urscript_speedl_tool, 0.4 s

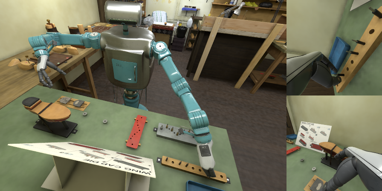R -458 433 598, 56 82 -10, -17 0 -99, 96, tips 15 -12 123, 21 106 124, 4 106 125. L 311 577 195, 48 86 -17, 17 10 98, 7, tips 15 -31 124, 15 -63 126, 6 -43 74. Base. Camera 1478, 4 66 75, 100 -6 0

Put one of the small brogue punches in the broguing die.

speedl(in_tool([0.000, 0.000, 0.000, 0.00, 0.00, 0.00]), a=5) # right
rq_move(0) # right
set_thumb([0.000, 0.000, 0.000]) # right
set_index([0.000, 0.000, 0.000]) # right
set_middle([0.000, 0.000, 0.000]) # right
speedl(in_tool([0.007, 0.003, 0.011, 0.00, 0.01, 0.00]), a=5) # left
rq_move(255) # left
set_thumb([0.000, -0.016, 0.000]) # left
set_index([0.004, 0.023, -0.002]) # left
set_middle([0.000, 0.000, 0.000]) # left
set_base([0.000, 0.000, 0.000])
